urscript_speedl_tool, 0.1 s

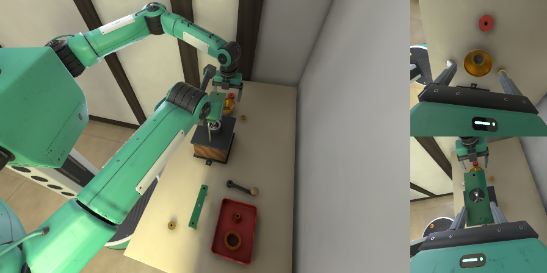R -13 428 420, 20 77 61, 95 -1 -30, 55. L 63 581 660, -1 100 0, 95 1 -31, 102. Base. Camera 1474, -5 80 60, 100 6 0

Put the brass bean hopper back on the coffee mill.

speedl(in_tool([-0.013, 0.000, 0.015, 0.00, 0.00, 0.00]), a=5) # right
rq_move(150) # right
speedl(in_tool([0.000, 0.000, 0.000, 0.00, 0.00, 0.00]), a=5) # left
rq_move(19) # left
set_base([0.000, 0.000, 0.00])
